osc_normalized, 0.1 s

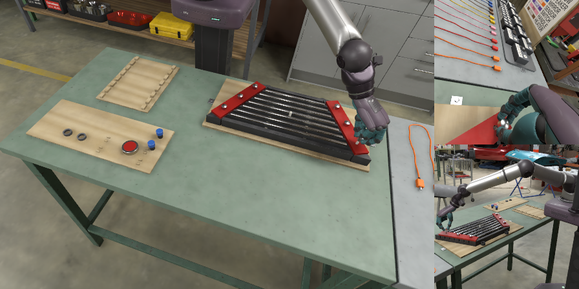R 467 644 944, 0 0 -100, 50 87 0, 8, tips 16 36 124, 25 58 125, 6 60 125, -10 43 56, -22 42 51. Base. Camera 1105 404 1525, -61 -18 -77, -33 94 4

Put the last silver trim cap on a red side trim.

[-0.006, -0.002, -0.013, 0.000, 0.000, 0.000, 1.00, 0.000, 0.000, 0.000, 0.000, 0.000, 0.000, 0.000, 0.000, 0.000, 0.000, 0.000, 0.000, 0.000, 0.000, 0.000, 0.000, 0.000, 0.000]
